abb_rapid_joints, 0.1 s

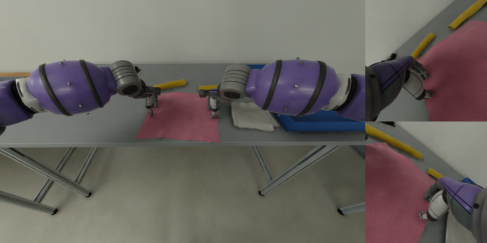R joints 119 41 -97 103 51 -67 73, 599 -121 875, 1 0 -100, 100 -1 1, 35, tips 15 22 124, 21 72 125, 4 72 125, -13 73 122. L joints 115 41 -91 98 52 -65 61, 616 128 875, 1 0 -100, -100 8 -1, 37, tips 15 -21 124, 21 -72 125, 4 -73 125, -13 -73 121. Torso joints 358. Base. Head 0 46. Camera 187 0 1239, 70 0 -72, 0 -100 0
T_ROB_R: MoveAbsJ [119.4,40.8,-96.9,102.7,50.5,-67.5,72.8], vmax, fine, tool0;
T_ROB_R: g_MoveTo 35.4;
T_ROB_R: Set_thumb [15.0,21.9,123.9];
T_ROB_R: Set_index [21.2,72.4,125.2];
T_ROB_R: Set_middle [4.2,72.1,125.0];
T_ROB_R: Set_ring [-12.6,73.0,122.1];
T_ROB_L: MoveAbsJ [115.0,41.3,-90.6,98.1,52.2,-64.5,60.9], vmax, fine, tool0;
T_ROB_L: g_MoveTo 36.5;
T_ROB_L: Set_thumb [14.7,-20.9,124.1];
T_ROB_L: Set_index [21.0,-72.3,125.3];
T_ROB_L: Set_middle [3.9,-72.6,124.9];
T_ROB_L: Set_ring [-12.8,-72.8,121.4];
Set_torso [358.1];
Set_base [0.0,0.0,0.0];
Set_head [0.0,45.9];

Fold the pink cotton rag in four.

T_ROB_R: MoveAbsJ [119.3,40.7,-96.9,102.6,50.4,-67.4,72.8], vmax, fine, tool0;
T_ROB_R: g_MoveTo 27.8;
T_ROB_R: Set_thumb [15.0,25.8,123.9];
T_ROB_R: Set_index [21.2,68.2,125.2];
T_ROB_R: Set_middle [4.2,68.0,125.0];
T_ROB_R: Set_ring [-12.6,66.7,122.1];
T_ROB_L: MoveAbsJ [114.9,41.3,-90.7,98.0,52.0,-64.4,61.0], vmax, fine, tool0;
T_ROB_L: g_MoveTo 27.6;
T_ROB_L: Set_thumb [14.7,-25.9,124.1];
T_ROB_L: Set_index [21.0,-67.3,125.3];
T_ROB_L: Set_middle [3.9,-68.7,124.9];
T_ROB_L: Set_ring [-12.8,-67.9,121.4];
Set_base [0.1,0.1,0.0];
Set_head [0.0,45.7];
